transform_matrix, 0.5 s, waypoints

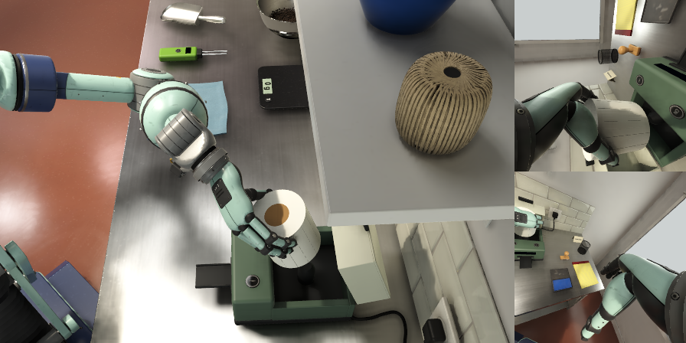R 381 47 408, 0 0 -100, 100 0 0, 96, tips 15 -12 123, 21 106 124, 4 106 125, -13 107 122. L 616 437 212, 57 60 -56, -72 70 1, 93, tips 15 10 123, 21 -98 126, 4 -98 125, -12 -95 122. Camera 915 84 923, -44 45 -78, 73 68 -2
right matrix: 0.002 1.000 0.000 0.381 1.000 -0.002 -0.002 0.047 -0.002 0.000 -1.000 0.408; gripper: 0.096; thumb: 0.015 -0.012 0.123; index: 0.021 0.106 0.124; middle: 0.004 0.106 0.125; ring: -0.013 0.107 0.122
left matrix: -0.401 -0.718 0.569 0.616 -0.397 0.696 0.599 0.437 -0.826 0.014 -0.564 0.212; gripper: 0.093; thumb: 0.015 0.010 0.123; index: 0.021 -0.098 0.126; middle: 0.004 -0.098 0.125; ring: -0.012 -0.095 0.122

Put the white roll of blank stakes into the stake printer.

right matrix: 0.002 1.000 0.000 0.381 1.000 -0.002 -0.001 0.046 -0.001 0.000 -1.000 0.408
left matrix: -0.471 -0.711 0.522 0.649 -0.476 0.703 0.528 0.462 -0.743 0.001 -0.669 0.148; gripper: 0.078; thumb: 0.011 -0.020 0.126; index: 0.020 -0.074 0.128; middle: 0.004 -0.086 0.126; ring: -0.012 -0.087 0.122
